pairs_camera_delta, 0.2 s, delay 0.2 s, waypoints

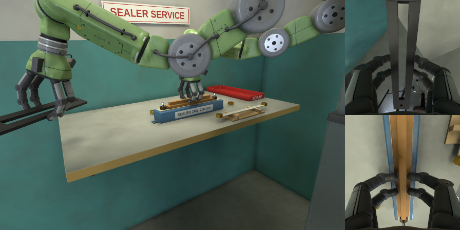R 81 -61 893, 4 95 31, 51 25 -82, 18, tips 18 -16 131, 18 17 131, -18 17 131, -18 -17 131. L -328 -13 512, -31 91 29, 94 33 -5, 46, tips 19 30 146, 18 -31 146, -18 -31 146, -18 30 146. Base. Camera 288, -4 -95 -32

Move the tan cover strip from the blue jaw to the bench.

R: position x=+1 y=+2 z=+1 rotation rx=+0.1 ry=-0.1 rz=+0.9 grip=-6 thumb thumb_x=+0 thumb_y=+2 thumb_z=+0 index index_x=+0 index_y=-5 index_z=+0 middle middle_x=+0 middle_y=-5 middle_z=+0 ring ring_x=+0 ring_y=+5 ring_z=+0 | L: position x=+1 y=-1 z=-1 rotation rx=+0.2 ry=+0.1 rz=+0.4 grip=-14 thumb thumb_x=+0 thumb_y=-23 thumb_z=-7 index index_x=+0 index_y=+34 index_z=-12 middle middle_x=+0 middle_y=+34 middle_z=-12 ring ring_x=+0 ring_y=-33 ring_z=-11 | base forward=+0 left=+0 turn_left=+0.0
